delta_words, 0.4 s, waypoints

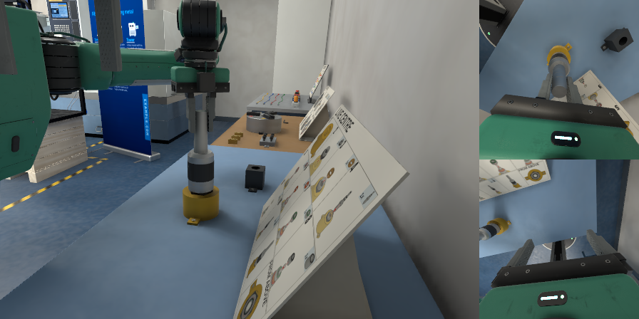R -153 4 278, 0 100 -1, -26 -1 -97, 110. L -78 137 631, 0 100 1, 91 0 41, 28. Base. Camera 345, 1 32 95, 100 -4 0

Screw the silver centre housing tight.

R right 0 L away 1 tipaway 0 open 24 B500500500
